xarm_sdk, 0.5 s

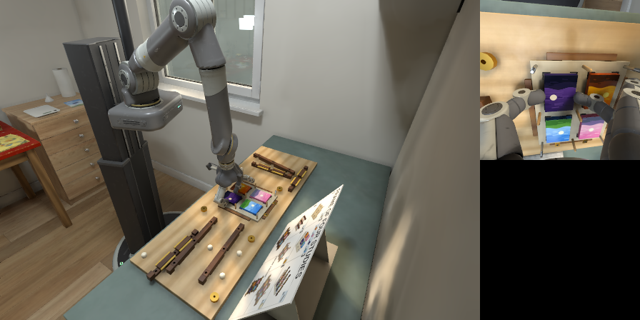R 444 -112 36, 6 11 -99, 39 91 12, 48, tips 0 -38 159, 30 119 162, 0 34 160, -30 124 157. Base. Camera 622 -885 729, -15 83 -54, 98 19 1
arm.set_servo_cartesian([444.1, -111.9, 36.3, 172.9, 0.6, 156.8])
arm.set_gripper_position(268)
arm.move_thumb(0.0, -37.6, 159.1)
arm.move_index(30.3, 118.6, 162.3)
arm.move_middle(0.0, 33.8, 160.5)
arm.move_ring(-30.3, 124.1, 157.3)
base.move(0.0, 0.0, 0.0)

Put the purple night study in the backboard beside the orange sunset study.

arm.set_servo_cartesian([445.5, -110.3, 38.7, 172.6, 4.1, 156.1])
arm.set_gripper_position(185)
arm.move_thumb(0.0, -35.3, 159.1)
arm.move_index(30.3, 123.0, 157.9)
arm.move_middle(0.0, 29.8, 159.1)
arm.move_ring(-30.3, 124.0, 157.4)
